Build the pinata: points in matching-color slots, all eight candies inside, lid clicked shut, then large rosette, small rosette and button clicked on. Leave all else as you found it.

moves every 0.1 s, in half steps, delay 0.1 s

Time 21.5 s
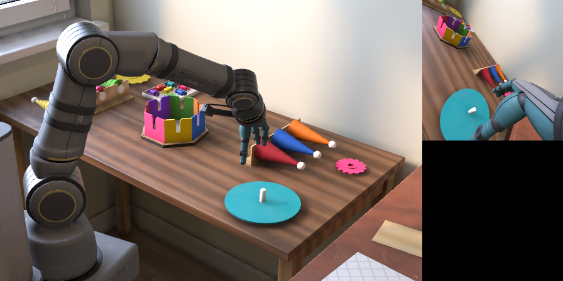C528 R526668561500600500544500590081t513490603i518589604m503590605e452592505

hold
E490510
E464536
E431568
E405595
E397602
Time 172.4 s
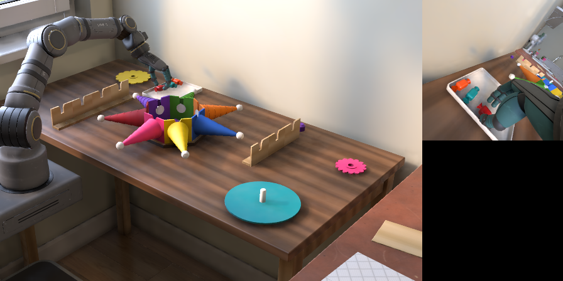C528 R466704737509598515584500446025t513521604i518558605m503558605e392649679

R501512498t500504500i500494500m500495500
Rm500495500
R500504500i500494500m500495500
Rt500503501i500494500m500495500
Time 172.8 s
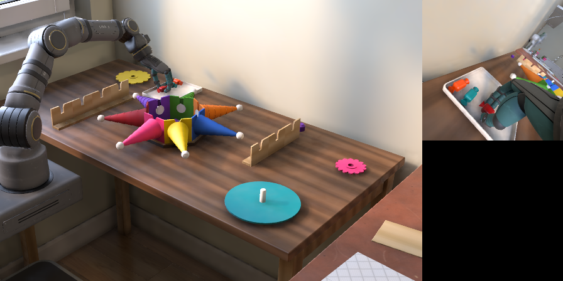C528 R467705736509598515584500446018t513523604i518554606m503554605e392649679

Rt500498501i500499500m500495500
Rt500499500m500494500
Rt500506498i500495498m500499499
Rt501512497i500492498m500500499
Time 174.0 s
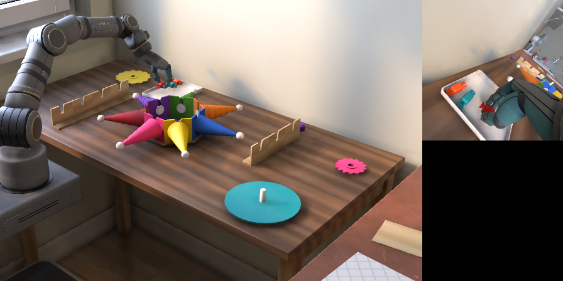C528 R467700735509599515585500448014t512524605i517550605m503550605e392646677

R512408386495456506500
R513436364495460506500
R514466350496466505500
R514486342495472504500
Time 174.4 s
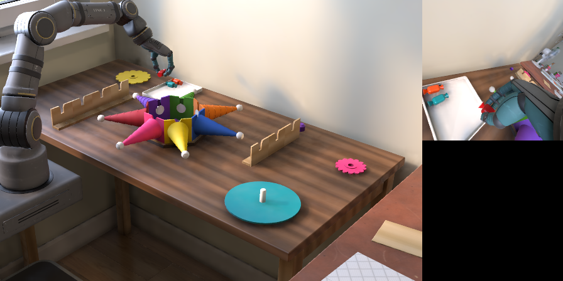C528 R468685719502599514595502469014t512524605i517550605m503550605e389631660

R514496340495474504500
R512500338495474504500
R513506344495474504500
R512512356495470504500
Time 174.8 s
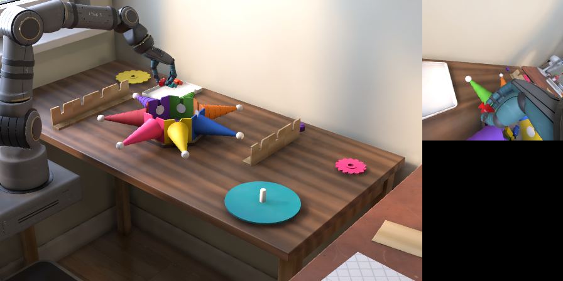C528 R470683693499599512599503484014t512524605i517550605m503550605e386623638

R511530383495466504500
R509554422492458504500e500502450
R506578459492456504500e510500487
R504594485492462504500
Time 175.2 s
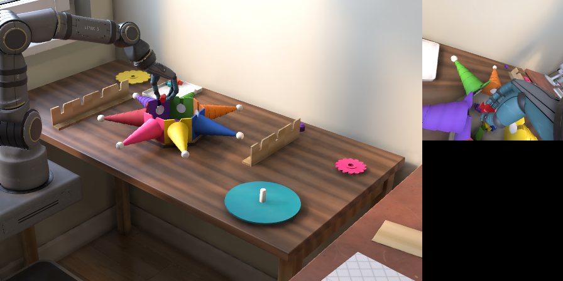C528 R472687672495600508600505503014t512524605i517550605m503550605e384623623

R501592496495476504500
R501576498497488500500
R501550498t501506499i500496499m500498499
Rt500499500i500499500m500499500
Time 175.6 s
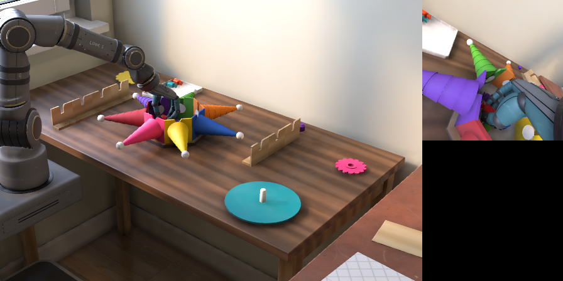C528 R472702670492600504598507520014t512524605i517550605m503550605e386623628

Ri500501500m500501500
R502502501t500499500i500502500m500502500
Rt500499500i500503500m500503500
Rt500498500i500503500m500504500
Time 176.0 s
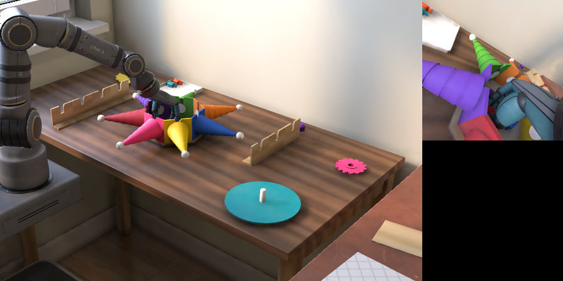C528 R472705670492600504598507520017t512522605i517551606m503551605e387623630

Rt500496500i500507500m500507500
Rt500498500
R500498500i500504500
R500490500t500501500
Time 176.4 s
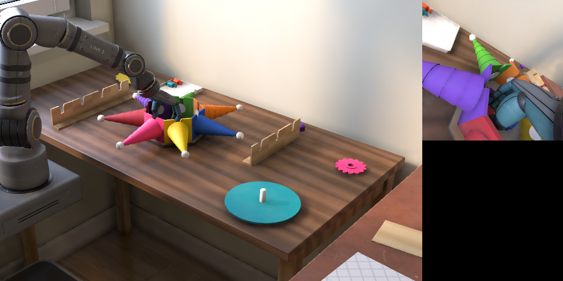C528 R472705670493600504598507520026t512519605i517558606m503557605e387623630

R500478500
R502452501
R502428501
R502410501
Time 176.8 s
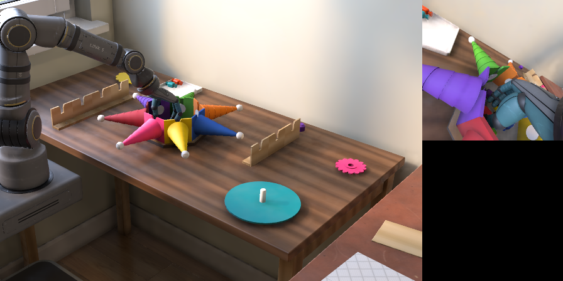C528 R472703670493600504598507521027t512520605i517559606m503559605e386623627

R501404498
R501420498
R500440500
R500468500
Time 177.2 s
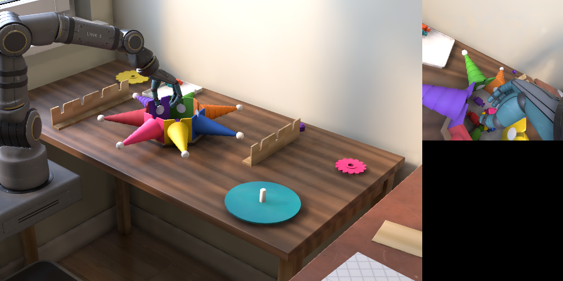C528 R472689670493600504598506520026t512520605i517559606m503559605e385623620

hold
hold
R502498501
hold
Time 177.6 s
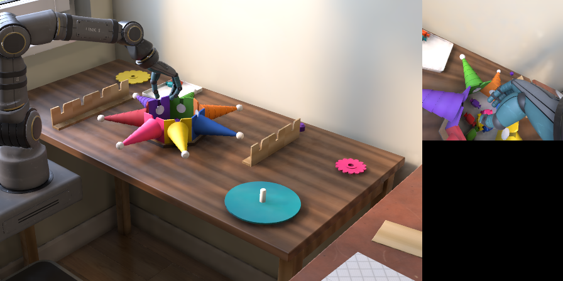C528 R472683670493600504598507520026t512520605i517559606m503559605e384623619

hold
Rt500499500i500501500
Rt500494501i500508501m501494497
Rt500483501i498519501m501484483
Rt500475499i496523499m502479468
Rt501476498i496521497m502485467
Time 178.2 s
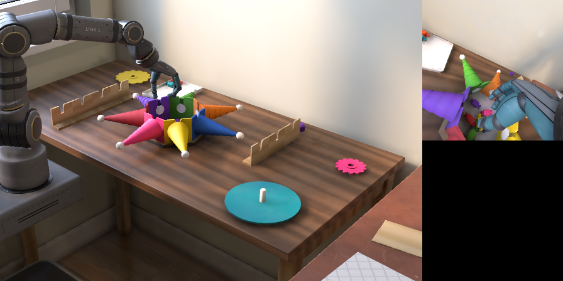C528 R472683670493600504598507520037t512510606i516572607m504547595e384623619

Rt501484497m501494475
Rm500498490
Ri500502499m500499495
Rm500500497
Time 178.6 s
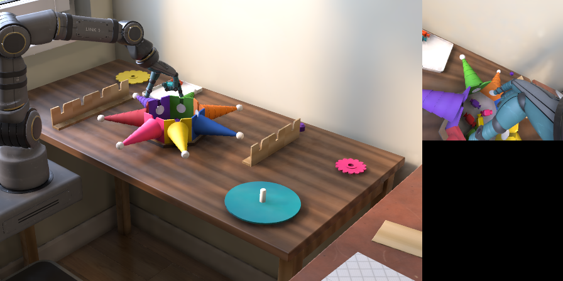C528 R472683670493600504598507520059t513491603i513588604m505536565e384623619

hold
Rt500505501i500496501
R500502513500494500500t500513502i500488502
R500504530498488499500t500517501i500483501
R500510566496474495500t500514500i500486500
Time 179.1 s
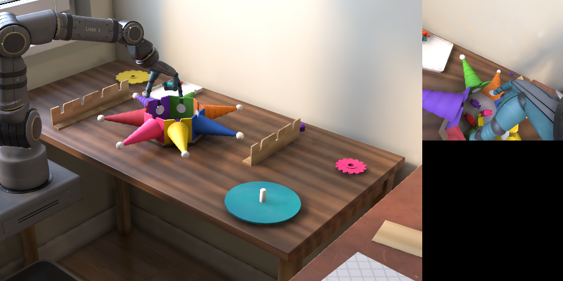C528 R472683670493600504598507521057t513492604i513586604m505536562e384623620

R501514601493462490500t500511500i500488500
R501518634494448485500t500512500i500488500
R500520656493440482500t500508500i500488500
R501522664496436479500i500495500
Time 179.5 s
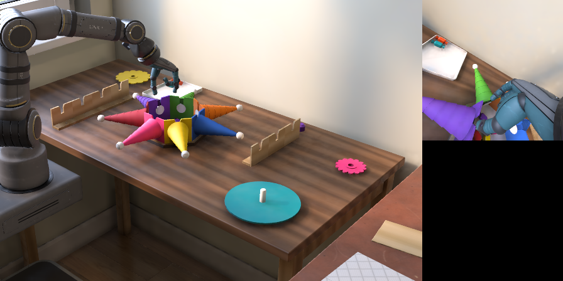C528 R472684681495600500594504535030t513509604i513568605m505536562e386623629

R500524668497434480500t500503500i500496500
R501526667500434480500t500503500
R501526667502434481500t500504500
R501526664505436481500t500501500
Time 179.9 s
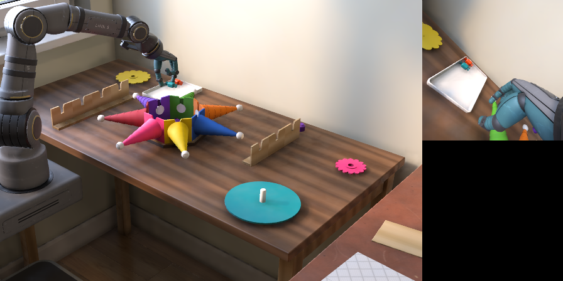C528 R472688707506600497576497565019t513516604i513559605m505536562e388626649

R500524656505440481500t500505499i500494499m500500499
R501520631507450485500t499500500i499500500m500501500
R501514598507460488500t500504499i500497499
R501508561506474492500t500500501i500503500m500500501
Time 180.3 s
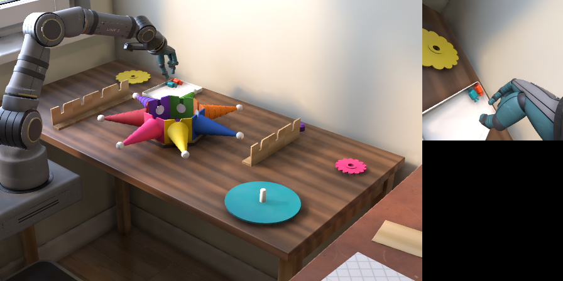C528 R473693736518598502545490589013t513520604i513555605m505536562e396634661

R502502534
hold
hold
R502498501
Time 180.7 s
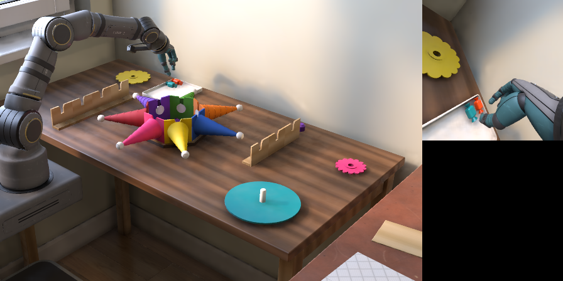C528 R473694745521598507534486593014t513520605i513558605m505536563e400637664

hold
hold
R499508502502498507500
R499520502505496514500
R498540503507494523500
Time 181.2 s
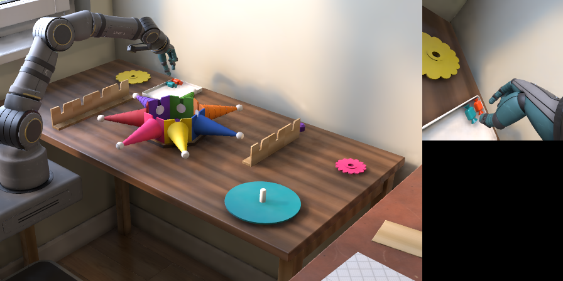C528 R473694745520598507534486593014t513520605i513558605m505536563e400637664

R496554505509492527500
R498556503509494522500
R499548502506496515500t500505499i500499500
R500530500t500507499i500497500
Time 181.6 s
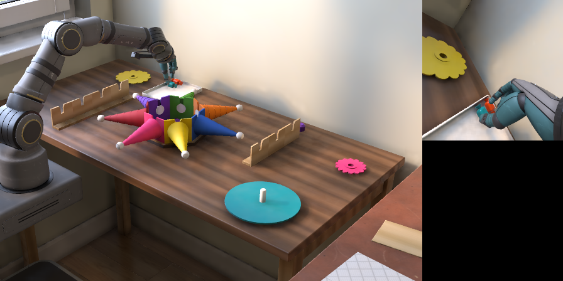C528 R472702746506599512532486594014t513521605i513558605m505536563e406640664

R500518500
Rt500504500i500497500e497504508
Rt500503500i500497500
Rt500501500i500499500
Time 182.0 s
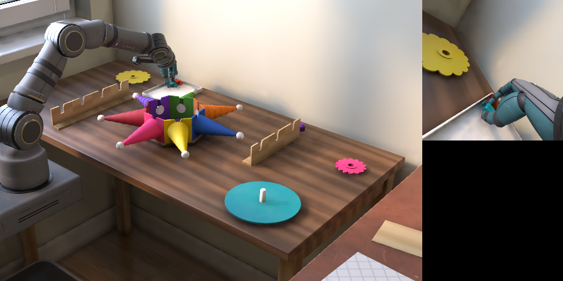C528 R472705746504599513532486594007t513526604i513556605m505536563e408641665

Rt500504499i500495499m500500498
Rt501508497i501491497m500500497
Rt500509497
Rt500510497i501490497m500500497
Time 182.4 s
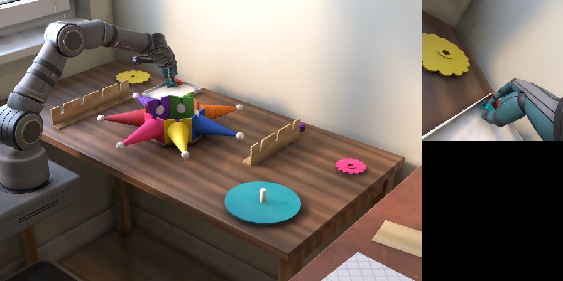C528 R472705746504599513532486594005t513528604i513554605m505536560e407641665

Ri501491498
R501490498t501510497m500500497
R501476498
R502448487497502500500
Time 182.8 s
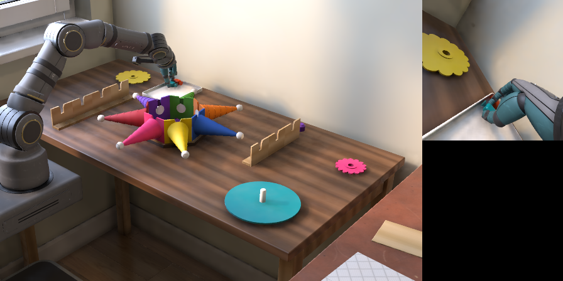C528 R472705746504599513532486594005t512528604i513554605m505536558e407641665

R507420465494506501500m500500497
R511402433490510503500
R516398399489512504500
R521416370489510504500
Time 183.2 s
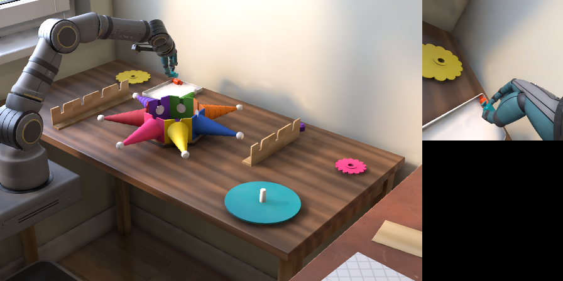C528 R473693740504599510535489593005t512528604i513554605m505537554e404638662

R524440350489508504500m500501499
R525466338492506504500
R527484332492506504500
R528496331493506502500
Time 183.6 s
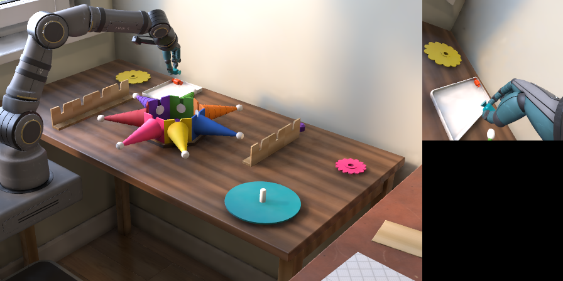C528 R476683716503600505540494592005t512528604i513554605m505537553e400630652

R527500329493506502500
R527504329495504504500
R526506331494504505500
R526520337491506506500
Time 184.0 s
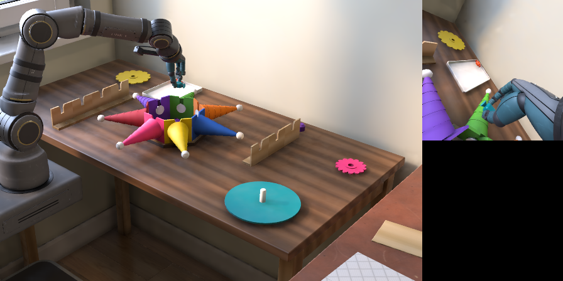C528 R480683692502600503542497591005t512528604i513554605m505537553e397626641

R525538345488510506500
R522564369488512506500
R517588402488512506500
R510594440
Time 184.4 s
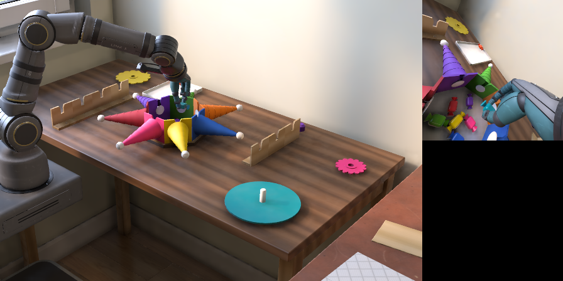C528 R484690664498600497547503588005t512528604i513554605m505537553e398626637

R506582469
R503556490497502500500t501505499i501495499
Rt500499500i500499500
Ri500501500
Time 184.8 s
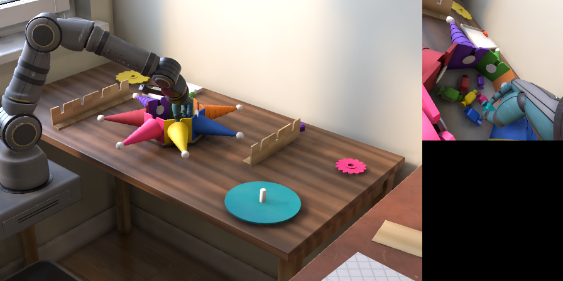C528 R485702658497600494550506587006t512527604i513554605m505537553e402627638

Rt500499500i500503500
R500506500t500499499i500504500
Rt500498500i500505501
Ri499505501
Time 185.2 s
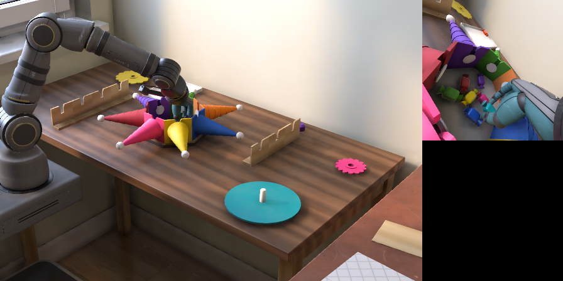C528 R485702658497600494550506586008t512525604i513554604m505537553e402627638

Ri499506501
Ri499507501
hold
Ri499508502
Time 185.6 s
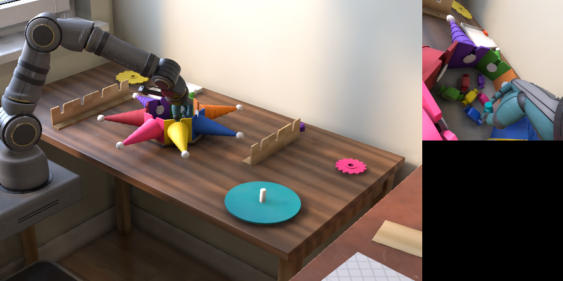C528 R485702658497600494550506587011t512523604i513555604m505537553e402627638

R500500503t500501500
R500488503
R500468513502500501500i500508501
R500438530506504502500
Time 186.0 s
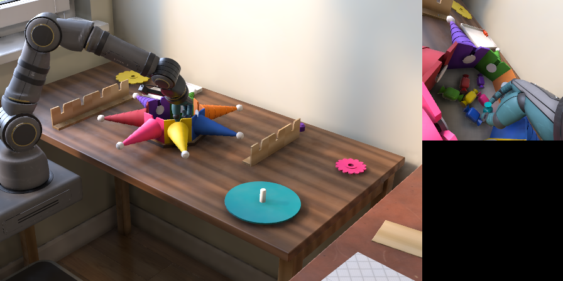C528 R485702658497600494550506587012t512524604i513559605m505537553e402627638

R496416558510508503500t500498500i500497500m500499504
R495410589513510502500t501497500i500495500m500499506
R492422620513510502500m500499506
R492442640513508502500m500500505
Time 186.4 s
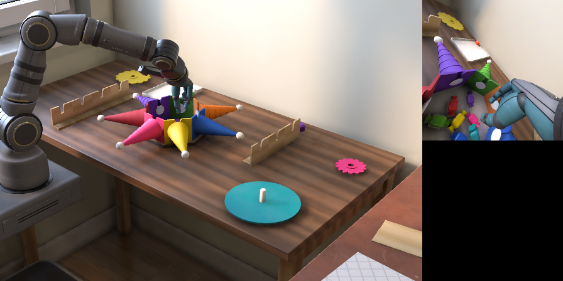C528 R484689668496600500553503585013t512522604i513560606m505536558e399626637

R491464651512508501500t500499500m500501503
R489484657510506500500t500499500m500500502e506512548
R490494658508506499500
R489500660507504500500m500500501
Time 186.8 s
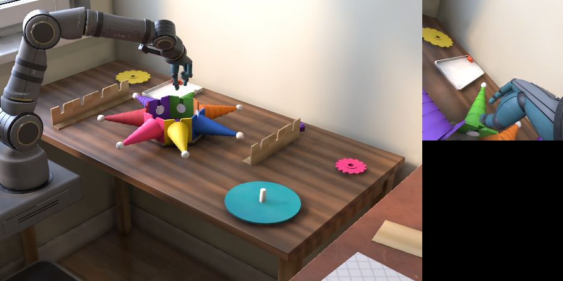C528 R483683692495600506557498582014t513521604i513559606m505536561e399627642

R489500660507504500500
R489500660507504500500
R487504659508504499500
R489512657508504499500
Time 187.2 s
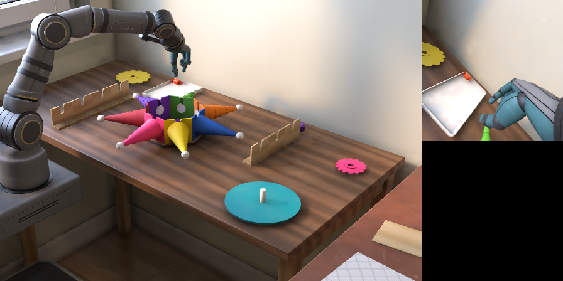C528 R481683715494599509558496581015t513520604i513559606m505536562e402631653

R489524653511506498500
R492540640516508499500
R493548618517510501500
R496548585516508499500
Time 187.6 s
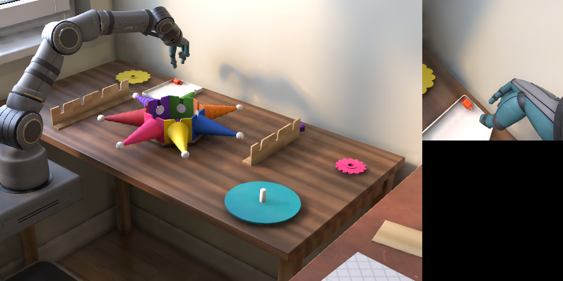C528 R479687743495599515561491578015t513520604i513559606m505536562e405640665

R498538556511506498500
R500524530
R500512513
R502504504503502500500
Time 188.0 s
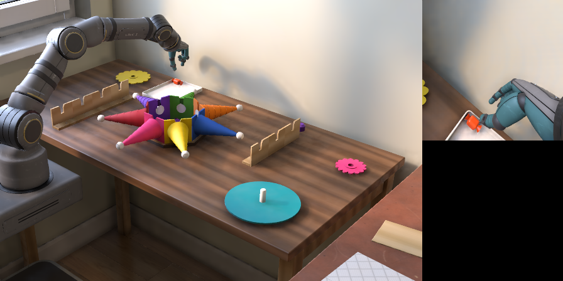C528 R479693753496598521564487576015t513520604i513559606m505536562e407646670

hold
hold
hold
R498510496
R495522494
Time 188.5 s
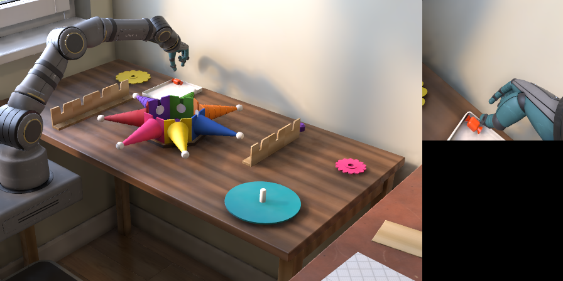C528 R479693753496598522564486575015t513520604i513559606m505536562e407646670

R490540490
R490550487500502503500
R491550488
R494542491
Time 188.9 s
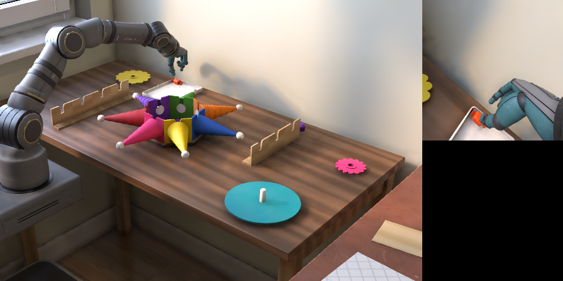C528 R478698752496598522565486575015t513520604i513559606m505536562e406645670

R488526486500500500500
R481514478
R483508482
R494508491t500503500i500495499
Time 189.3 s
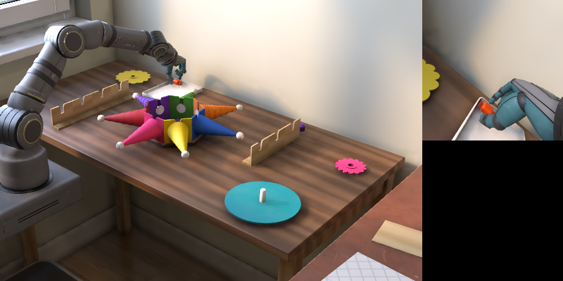C528 R476704750496597522565486575015t513520604i513559606m505536562e406643668

R501508498t500505500i500493500
R503506502i500494500
Rt500504500i500495500
R500502500t500499500i501495500
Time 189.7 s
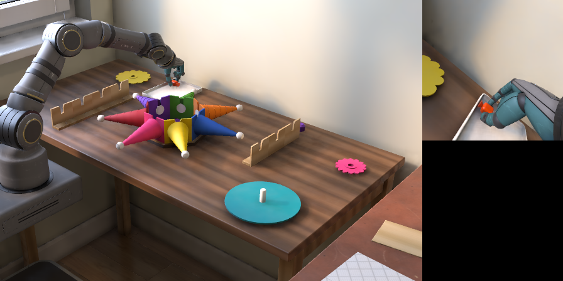C528 R475705749496597522565486575009t513524604i513554606m505537562e405642667

Rt500503499i501495498
Rt500508498i501491497m500500498
Rt501512497i501490496m500500497
hold
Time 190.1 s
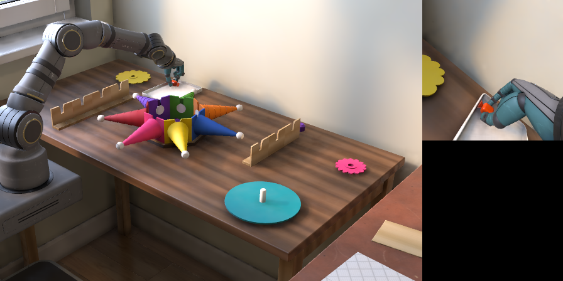C528 R475706749496597522565486575007t513524604i513551605m505537562e405642668

Ri502490497m500500497
hold
R501492498t501511497m500500497
R501480498
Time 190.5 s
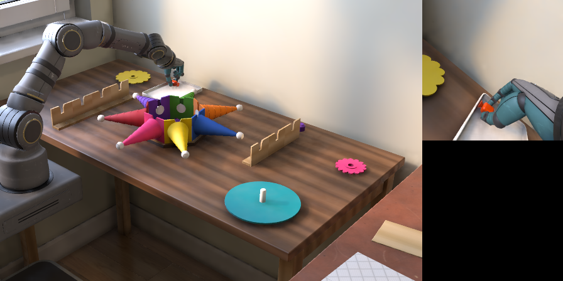C528 R475706749496597522565486575006t513525604i514551605m506537558e405642668

R503454490497500500500e484490498
R503426472494500501500m500500498
R508406443492500501500
R509400412489502502500
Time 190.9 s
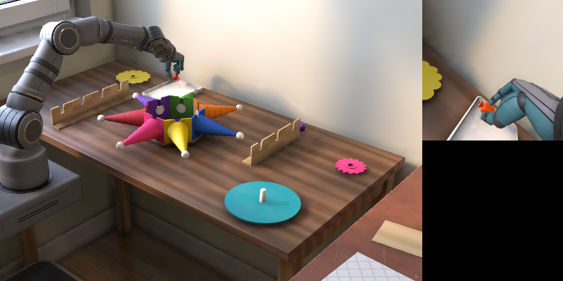C528 R475698747495598520565488575006t513525604i514551605m506537555e404641667

R514414382488502503500m500500498
R514436362488500503500
R517460349488500503500
R516480344
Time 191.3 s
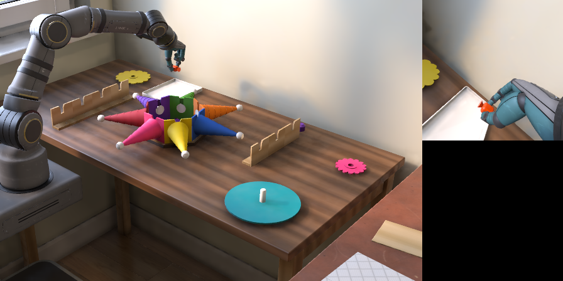C528 R477685728495599514566493575006t513525604i514551605m506537553e400633658

R517492339493500502500
R517498339493500502500
R517500339493500502500
R515502341493500502500
